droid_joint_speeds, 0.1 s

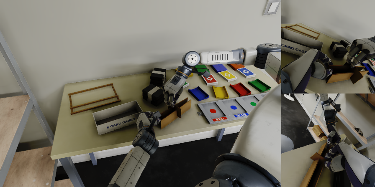R joints 72 55 -81 104 112 -59 -52, 479 -146 71, -2 9 -100, 0 100 9, 0, tips 14 39 123, 22 52 125, 4 52 125, -10 43 56, -22 42 51. L joints 36 37 -67 117 9 -38 111, 486 -46 42, 6 -85 -52, -100 -6 -2, 7, tips 15 -35 124, 25 -57 126, 7 -57 125, -10 -42 57, -22 -42 52. Torso joints 683. Base. Camera 69 378 671, 60 -49 -63, -65 -76 -3

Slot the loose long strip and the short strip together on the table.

[0.00, 0.00, 0.00, 0.00, 0.00, 0.00, 0.00, 1.00, 0.000, 0.000, 0.000, 0.000, 0.000, 0.000, 0.000, 0.000, 0.000, 0.000, 0.000, 0.000, 0.000, 0.000, 0.000, 0.00, 0.00, 0.00, 0.00, 0.00, 0.00, 0.00, 0.92, 0.000, 0.000, 0.000, 0.000, 0.000, 0.000, 0.000, 0.000, 0.000, 0.000, 0.000, 0.000, 0.000, 0.000, 0.000, 0.000, 0.000, 0.000, 0.00]
